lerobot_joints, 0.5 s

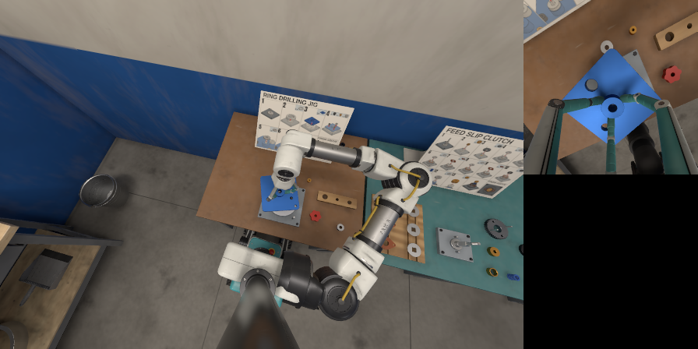R joints 103 25 -85 119 -78 94 59, 336 13 143, 0 0 -100, -81 -59 0, 36, tips 0 -21 198, 22 14 200, -23 14 199. Torso joints 314. Base. Camera 87 12 953, 34 11 -93, 30 -95 0
{"j1.pos": 103.3, "j2.pos": 24.9, "j3.pos": -84.8, "j4.pos": 119.1, "j5.pos": -78.1, "j6.pos": 93.8, "j7.pos": 58.9, "grip.pos": 21, "thumb_x.pos": 0.0, "thumb_y.pos": -20.7, "thumb_z.pos": 197.8, "index_x.pos": 22.2, "index_y.pos": 13.6, "index_z.pos": 199.8, "middle_x.pos": -23.1, "middle_y.pos": 14.1, "middle_z.pos": 199.5, "t1.pos": 314.2, "forward.pos": 0.0, "left.pos": 0.0, "turn_left.pos": 0.0}

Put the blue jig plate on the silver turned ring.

{"j1.pos": 103.7, "j2.pos": 28.7, "j3.pos": -86.3, "j4.pos": 123.6, "j5.pos": -77.9, "j6.pos": 92.5, "j7.pos": 76.1, "grip.pos": 21, "thumb_x.pos": 0.0, "thumb_y.pos": 12.7, "thumb_z.pos": 184.3, "index_x.pos": -29.8, "index_y.pos": -11.4, "index_z.pos": 171.8, "middle_x.pos": 27.3, "middle_y.pos": -12.8, "middle_z.pos": 172.0, "t1.pos": 314.7, "forward.pos": -0.1, "left.pos": 0.0, "turn_left.pos": 0.0}
